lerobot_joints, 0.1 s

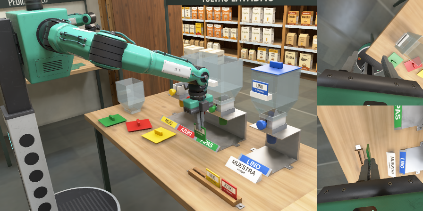R joints 64 88 -88 93 87 -65 96, 448 -639 189, 3 0 -100, 100 -2 3, 4. L joints 73 77 -70 129 89 -95 -101, 424 359 361, 0 1 -100, 46 -89 -1, 60. Torso joints 742. Base. Camera -245 -1495 710, 48 80 -36, 84 -54 -8
{"right_j1.pos": 64.2, "right_j2.pos": 88.0, "right_j3.pos": -87.9, "right_j4.pos": 92.8, "right_j5.pos": 87.5, "right_j6.pos": -64.7, "right_j7.pos": 96.4, "right_grip.pos": 3, "left_j1.pos": 73.3, "left_j2.pos": 76.7, "left_j3.pos": -70.0, "left_j4.pos": 129.2, "left_j5.pos": 88.9, "left_j6.pos": -95.4, "left_j7.pos": -101.1, "left_grip.pos": 54, "t1.pos": 741.5, "forward.pos": 0.0, "left.pos": 0.0, "turn_left.pos": 0.0}

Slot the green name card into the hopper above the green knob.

{"right_j1.pos": 67.5, "right_j2.pos": 86.7, "right_j3.pos": -83.9, "right_j4.pos": 95.2, "right_j5.pos": 86.9, "right_j6.pos": -72.2, "right_j7.pos": 99.8, "right_grip.pos": 0, "left_j1.pos": 73.3, "left_j2.pos": 76.8, "left_j3.pos": -70.0, "left_j4.pos": 129.2, "left_j5.pos": 88.9, "left_j6.pos": -95.4, "left_j7.pos": -101.1, "left_grip.pos": 54, "t1.pos": 741.6, "forward.pos": 0.0, "left.pos": 0.0, "turn_left.pos": 0.0}
